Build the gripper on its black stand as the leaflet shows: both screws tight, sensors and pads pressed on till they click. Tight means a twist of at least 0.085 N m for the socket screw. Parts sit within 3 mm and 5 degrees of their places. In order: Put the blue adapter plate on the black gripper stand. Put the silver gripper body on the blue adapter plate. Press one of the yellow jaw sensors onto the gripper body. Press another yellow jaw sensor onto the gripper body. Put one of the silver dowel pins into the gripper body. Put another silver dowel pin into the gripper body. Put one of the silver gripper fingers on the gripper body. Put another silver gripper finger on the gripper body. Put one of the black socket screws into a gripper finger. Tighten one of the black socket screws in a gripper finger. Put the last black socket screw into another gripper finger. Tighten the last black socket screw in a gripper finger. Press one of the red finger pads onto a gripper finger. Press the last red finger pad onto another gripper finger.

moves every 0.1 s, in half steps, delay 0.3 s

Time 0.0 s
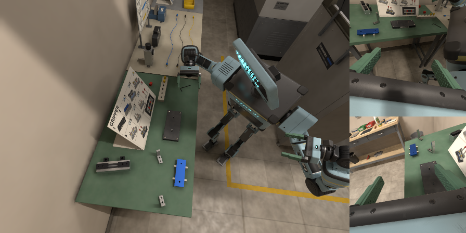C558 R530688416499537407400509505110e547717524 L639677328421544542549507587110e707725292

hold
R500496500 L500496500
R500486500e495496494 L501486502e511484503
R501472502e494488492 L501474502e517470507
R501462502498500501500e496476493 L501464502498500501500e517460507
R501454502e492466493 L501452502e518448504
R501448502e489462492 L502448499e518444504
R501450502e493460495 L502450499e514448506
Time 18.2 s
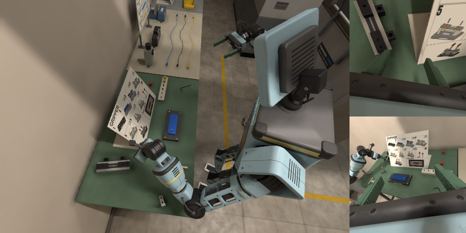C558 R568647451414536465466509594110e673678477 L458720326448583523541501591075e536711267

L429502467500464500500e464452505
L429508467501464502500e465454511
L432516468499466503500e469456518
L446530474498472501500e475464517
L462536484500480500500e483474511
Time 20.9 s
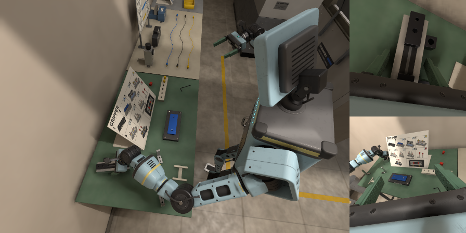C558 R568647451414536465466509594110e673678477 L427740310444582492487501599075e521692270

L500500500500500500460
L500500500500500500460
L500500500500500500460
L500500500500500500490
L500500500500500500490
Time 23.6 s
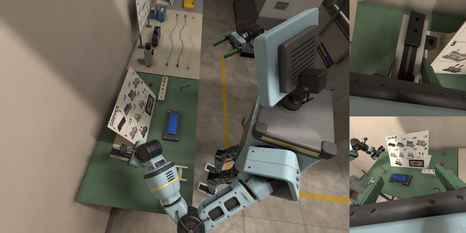C558 R568647451414536465466509594110e673678477 L456705314445582513524501597052e527682245

L587502529502536499500
L580502537502536499500
L575502545501536502500
L569502554501538502500
L563502560503536501500
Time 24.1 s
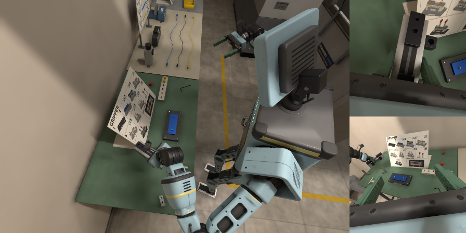C558 R568647451414536465466509594110e673678477 L481708320453583531556501583052e535679234

L556500568503536501500
L549502574500536500500
L544502581500536500500
L538502586503536501500
L534500588503536501500
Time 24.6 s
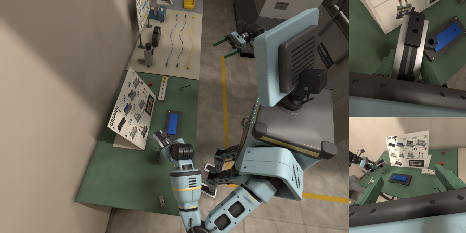C558 R568647451414536465466509594110e673678477 L499711336467583545581501558052e533684238

L535500590503536501500e472520576
L535504590503536501500e475516578
L534510588503536501500e481516580
L534516588503534501500e488516581
L533526585502532499500e493516578
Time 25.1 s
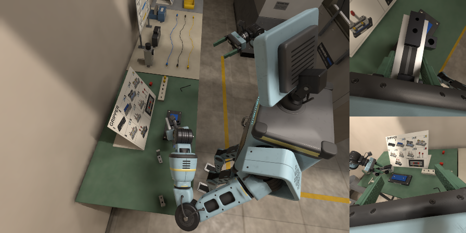C558 R568647451414537465466509594110e673678477 L509714360485583554596500526052e525692258

L525534566502526499500e501516558
L517538541502518499500e507516535
L509530518e507512514
L505516504e505508502
Le501502497
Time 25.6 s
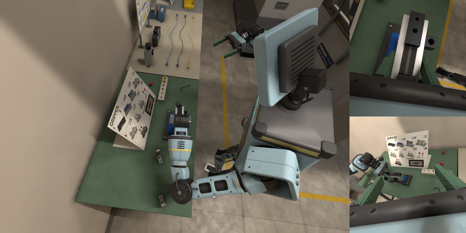C558 R568647452414536465466509594110e673678477 L517722383503583556600500495052e522697279

L501496497
hold
hold
hold
L494494497
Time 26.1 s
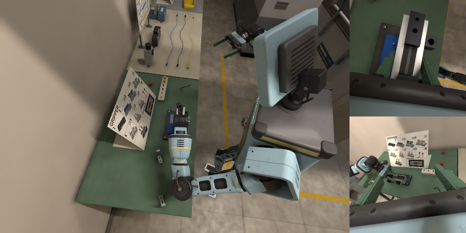C558 R568647451414536465466509594110e673678477 L518728386505583556600500492052e524700281

L482496496
L469496493500502500500
L460498492
L462502492
L472506494
L487506496
L496506497
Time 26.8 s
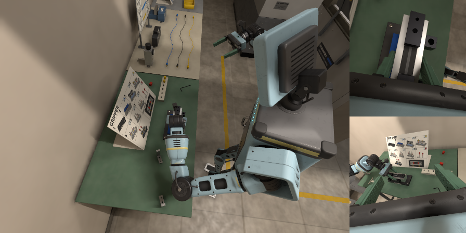C558 R568647451414536465466509594110e673678477 L512729385506583556600500491052e523698280

L502508499
L502508499
L499504498
L499498498
L501496497
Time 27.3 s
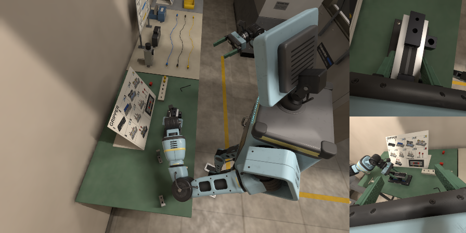C558 R568647451414536465466509594110e673678477 L508732384505583556600500491052e523699280

hold
hold
hold
L500500500500500500510
hold
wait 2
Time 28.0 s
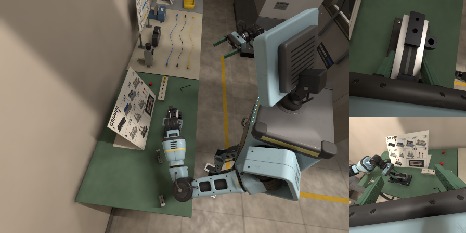C558 R568647451414536465466509594110e673678477 L508734384505583556600500491052e524700280

L502502499
hold
hold
hold
hold
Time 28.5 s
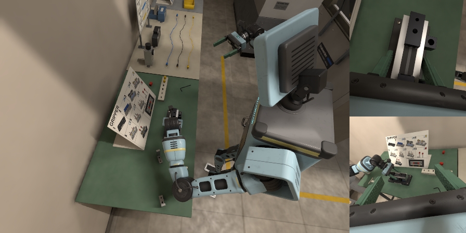C558 R568647451414536465466509594110e673678477 L508734384505583556600500491062e524700280

Re488514499
Re479524499
R500500500500500500460e477524499
R495508503499502498460e484514499 L500492500
R487512505501504497460e494500501 L500478500
R473528509502506495460e500488504 L499464498
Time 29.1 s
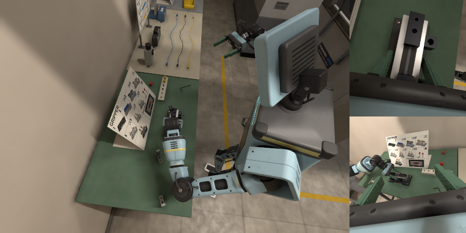C558 R568647451414536465466509594110e671681477 L508734384505583556600500491062e524699280

R458542515503510492460e502478508 L499446498
R448556518502514490468 L498446488500496500500
R446554517502514490500 L493448474501490502500
R446554517502514490500e495446516 L490456460503486501500
R446556521502516490500e478470514 L488456446504480500500
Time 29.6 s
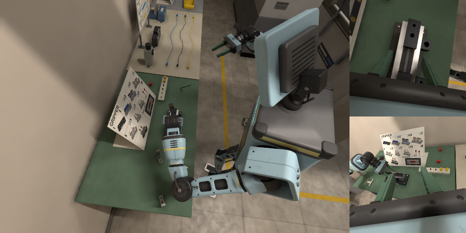C558 R562654453414541470471510595047e669680478 L508726384505583556600500491062e522697280

R446558521502516490500 L487460432503476501500
R440562520501516488500 L482462422503472501500
R435568522502516486500 L479460412505468502500
R433572523503518485500 L480462405505466502500
R432572522504518487500 L479460403505466502500
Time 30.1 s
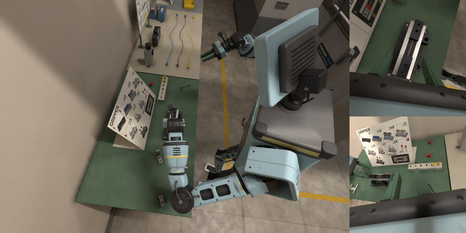C558 R547669458415549482485510598030e663674481 L506713372495581558600501507062e521692268

R431572522503518487500 L480460405504466500500
R431572524502520486500 L480462405504466500500
R431574524502520486500 L479460403505466502500
R433574523503518487500 L479460403505466502500
R433574523504518487500 L481464411504468500500
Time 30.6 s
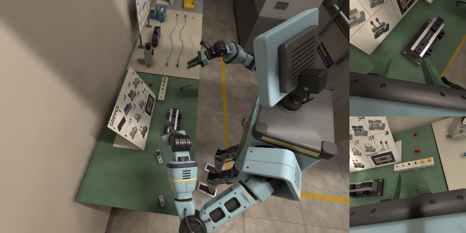C558 R528689464420560496502509600030e642687478 L500702346475578557592501538062e529684243

R434572525503520485500 L484468421504472500500
R434572525502520486500 L488476438503478501500
R433574523503518487500 L490484460501486502500
R438570523503516487500 L494492480500492500500
R445560520502516490500
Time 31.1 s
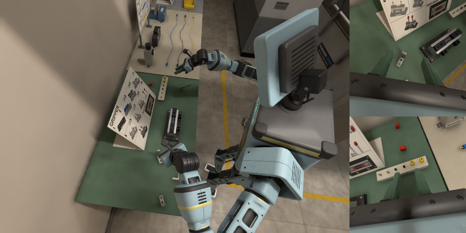C558 R509709471430571511521505598030e621694470 L495691320457575550576500565062e543665221

R458544515501512493500
R475530508502508495500
R488514506501506497500
hold
hold
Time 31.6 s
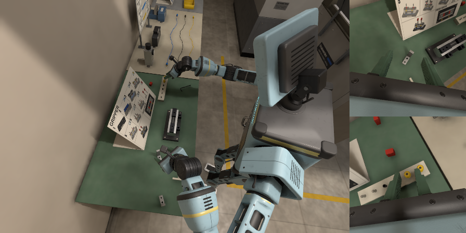C558 R493726476441577521534500594030e603695460 L494689315453574547571500571062e547659218

hold
hold
R500504500
R499506498
R497512495500498500500
R495516494
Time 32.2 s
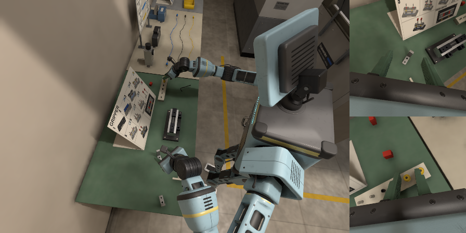C558 R492728477442578523537500593030e601694458 L494689315453574547571500570062e547659218

R495522494
R497524495
R498524496
R500522500
R500516500
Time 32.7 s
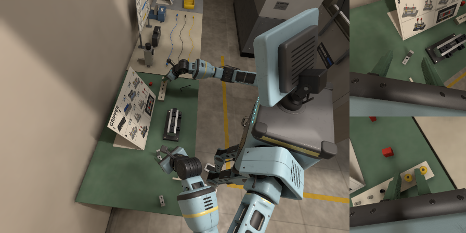C558 R491732475442578523536500593030e600695457 L494689315453574547571500570062e547659218

R500510500
hold
hold
R500500500500500500470
hold
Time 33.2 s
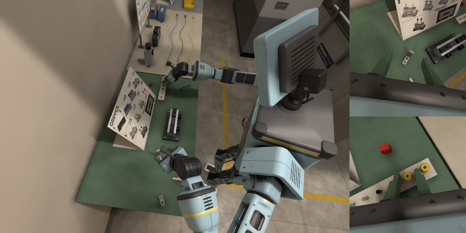C558 R491737475442578523536500593030e600697456 L494689315453574547571500570062e547659218

hold
hold
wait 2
R500490500
R502478499500498500500
R502462495
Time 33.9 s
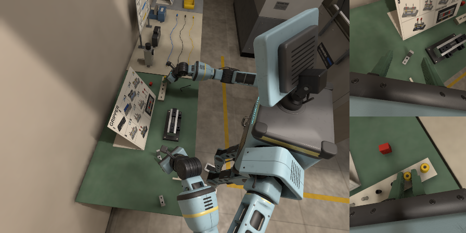C558 R491737475442578523536500593017e600697456 L494689315453574547571500570062e547659218

R504454482500496500500
R510448454500490500500
R515450429500484500500
R520460413500482500500
R524470402499480498500
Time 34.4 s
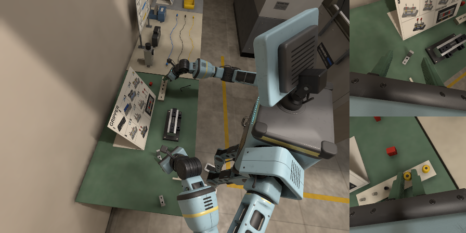C558 R492728472441578521533500594017e601695458 L494689315453574547571500570062e547659218

R524478399499478498500
R524482399500476500500
R525486397500476500500
R524486398499478498500
R524488398499478498500
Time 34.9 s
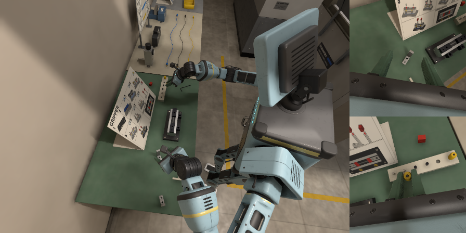C558 R498718447438578510515499599017e604697459 L494689315453574547571500570062e547659218

R524488398500478500500
R524488398500478500500
R526486399500478500500
R526486399500478500500
R526490399499478498500
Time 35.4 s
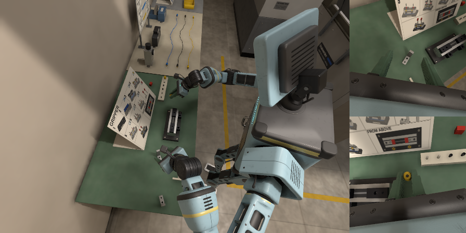C558 R505715419437578497494499600017e603700456 L494689315453574547571500570062e547659218

R525492397499478498500
R524496399498478501500
R527506400500478500500
R525516406500478500500
R519526427500484500500
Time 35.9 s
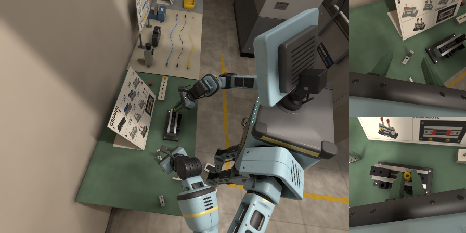C558 R512712391439578484474499596017e597702449 L494689315453574547571500570062e547659218

R512532453498490501500
R507528478
R502520495500498500500
R500510500
R500504500
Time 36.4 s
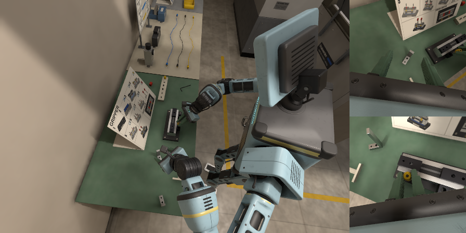C558 R517718371442578475460499591017e594706440 L494689314453574547571500570062e547659218

hold
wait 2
R499502503
R499506503
R499510503
R498512501
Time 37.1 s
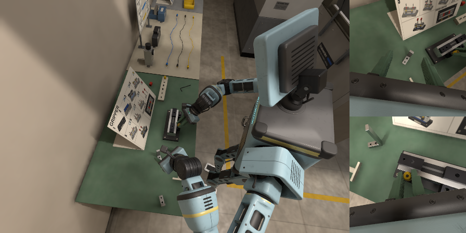C558 R517720371442578475459499591017e595707440 L494689315453574547571500570062e547659218

R498514501
R500514500
R500512500
R500514500
R500514500
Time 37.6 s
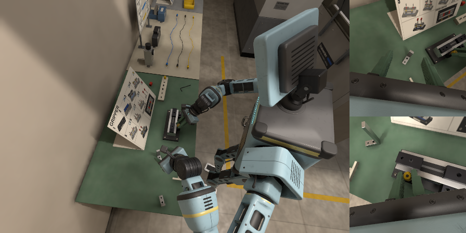C558 R517723371442578475459499591017e596708440 L494689315453574547571500570062e547659218

R501512502
R501508502
R500506500
hold
L500500500
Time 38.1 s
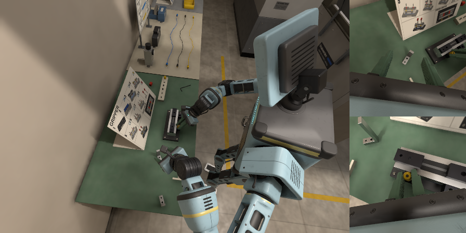C558 R517726371442578475459499591016e597709440 L494689314453574547571500570062e547659218

hold
L500500500
hold
R500506500501500497500
R498508501
R497512499501500497500
R497516499
R497518499501500497500
R496520500502500495500
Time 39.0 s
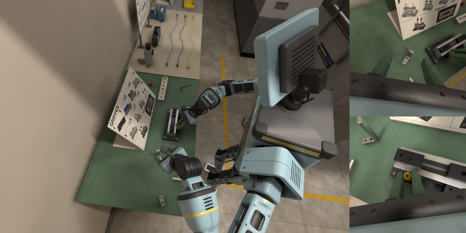C558 R517726371442578475459499591017e597709440 L494689314453574547571500570062e548659217

hold
R496518500
hold
hold
R496512502
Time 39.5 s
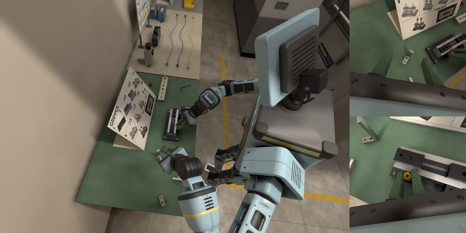C558 R517726371443578475459499591017e597709439 L494689314453574547571500570062e548659217

R498508501500500500500
R499502503
R501498502
hold
R501496502498502501500
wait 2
R498496501500500500500
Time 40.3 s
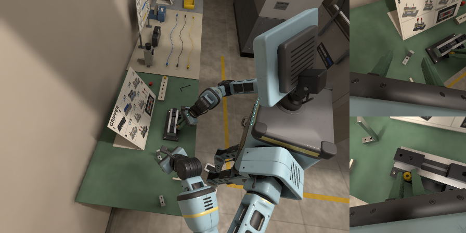C558 R517726371443578475459499591016e597709440 L494689314453574547571500570062e547659217

hold
R500498500498500501511
hold
R501500502500500500500
hold
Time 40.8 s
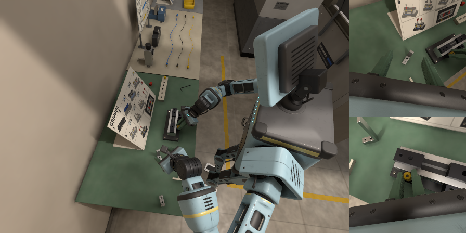C558 R517726371443578475459499591017e597709440 L494689314453574547571500570062e548659217

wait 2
R500492500
R500480500
R498468505500502500500
R497464515500504500500
R488468547500508500500
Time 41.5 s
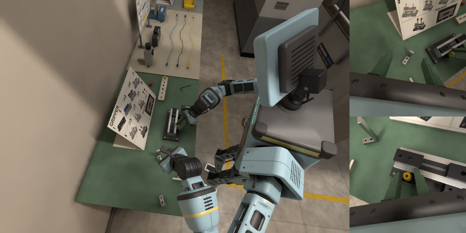C558 R517725371443578475459499591028e597709440 L494689314453574547571500570062e548659217

R481482580500514500503
R477494600500520500500
R476500605500522500500e529496534
R477504607500522500500
R477508607500522500500
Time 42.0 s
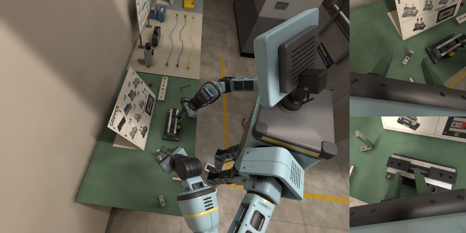C558 R515718381441578479465499594028e597705445 L494689314453574547571500570062e548659217

R477510607500522500500
R475508608500520500500
R476506609500520500500
R477506607500522500500
R477506607500522500500
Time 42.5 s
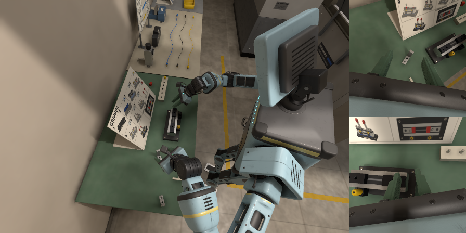C558 R508719411438578491486500599031e604703454 L494689314453574547571500570062e548659217

R477506607502522499500
R477506607503522501500
R477508609501522502500
R477508609500522500500
R477506609500522500500
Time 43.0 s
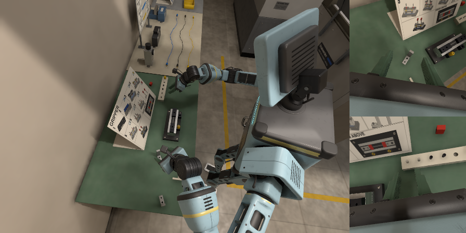C558 R501721441438578504506500600031e607699459 L494689314453574547571500570062e548659217

R478510606500522500500
R478514601501520502500
R482520582501516502500
R486522559500512500500
R492520531502508499500
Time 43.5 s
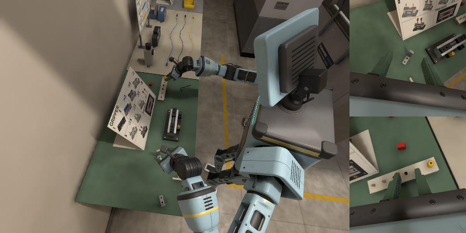C558 R495723470440579516526500597031e604694461 L494689314453574547571500570062e548659217

R497514513
R501510502
hold
hold
hold
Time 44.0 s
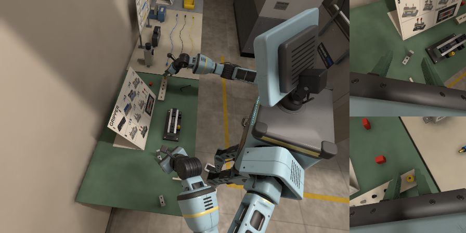C558 R491728485442578522535500594031e600691459 L494689314453574547571500570062e548659217

hold
R499504498
R499510498
R499518498
R500524500
R500528500
R500528500
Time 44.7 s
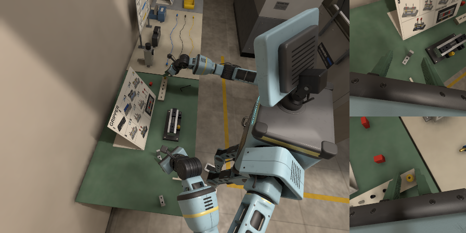C558 R492729484442578522535499594031e600692459 L494689314453574547571500570062e548659217

R500520500
R500512500
R500506500
hold
hold
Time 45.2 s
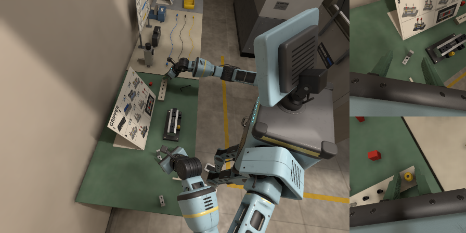C558 R492736484442578522535499594031e600694458 L494689314453574547571500570062e548659217

R500498500498500501469
hold
hold
hold
hold
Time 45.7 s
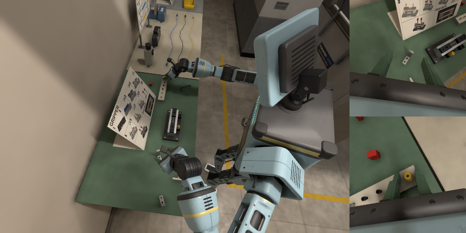C558 R491737484442578522535500594029e600694458 L494689314453574547571500570062e548659217

hold
R500492500
R501482497
R503470492
R505464479500498500500
R512460453502492499500
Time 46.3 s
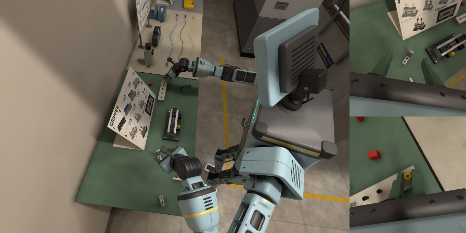C558 R492736484442578522535500594017e600694458 L494689315453574547571500570062e548659217

R520464426500486500500
R526470412500486500500
R530474406500484500500
R529478404500484500500
R529480399499484498500
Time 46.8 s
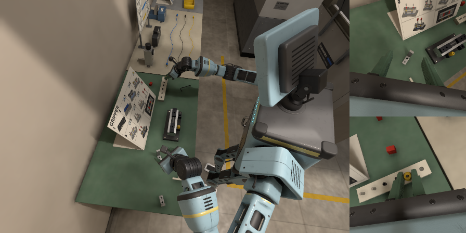C558 R495726472440578518529500596017e604694461 L494689314453574547571500570062e548659217

R529480399499482498500
R528480402500482500500
R528480402500484500500
R528478402499484498500
R530480401499484498500
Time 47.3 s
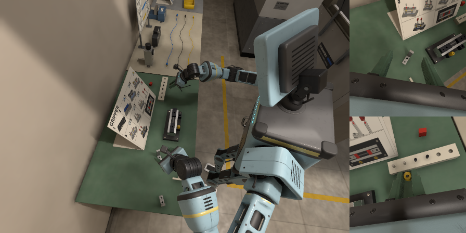C558 R503720445438578509514499599017e609698461 L494689314453574547571500570062e548659217

R528480402500484500500
R528484402500484500500
R530488401500482500500e480516470
R530498401500482500500
R528508407500484500500
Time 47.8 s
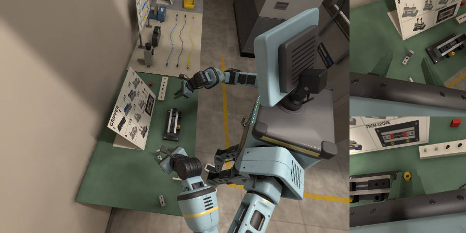C558 R512714418437578500499499600017e607701458 L494689314453574547571500570062e548659217

R520520431500490500500
R514530457499494498500
R508528480497496499500
R501518493
R499510498
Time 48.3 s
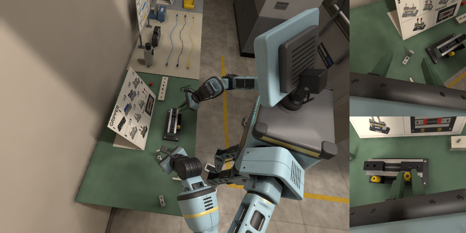C558 R519716395437578492486499599017e603706450 L494689314453574547571500570062e548659217

hold
hold
hold
hold
R501502502
R501504502
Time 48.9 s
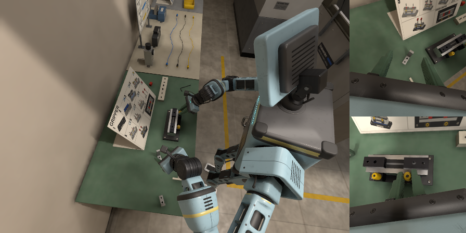C558 R519719393438578491485500599017e604708449 L494689314453574547571500570062e548659217

R501510502
R501514502501500497500
R501514502
R500512500500500500500
R500514500
R499512503
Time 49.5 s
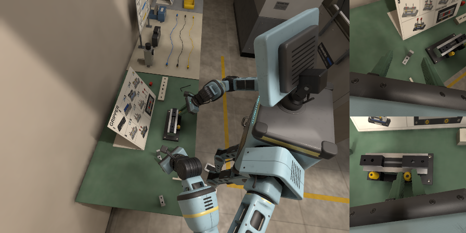C558 R519722394439578491485500599017e605708449 L494689314453574547571500570062e548659217

R499512503
R500512500
R500510500
R500506500
hold
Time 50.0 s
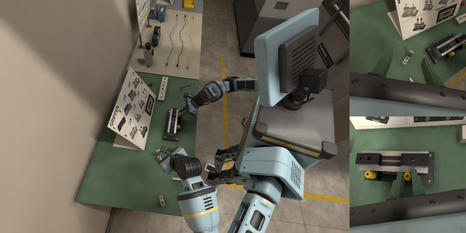C558 R519725394438578490485500599017e606710449 L494689314453574547571500570062e548659217

hold
R500506500
R500508500
R497512499501500497500
R497516499
R496518500500500496500
R496520500
hold
